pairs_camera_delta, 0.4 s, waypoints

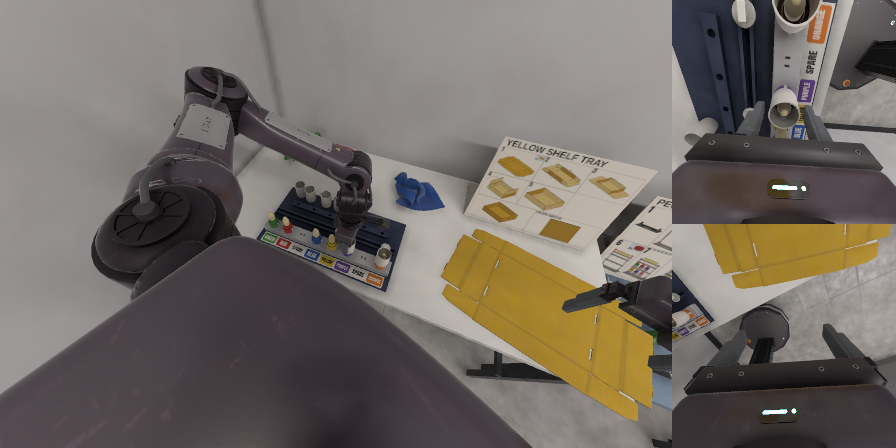R 449 175 362, 0 54 84, 72 58 -38, 110. L 40 55 708, 0 54 84, -39 77 -50, 56. Base. Head 44 57. Camera 1540, 0 -54 -84

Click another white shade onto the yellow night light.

R: position x=+0 y=+0 z=+0 | L: position x=-4 y=-44 z=-19 | base forward=+0 left=+0 turn_left=+0.0 | head pan=-0.1 tilt=+0.0
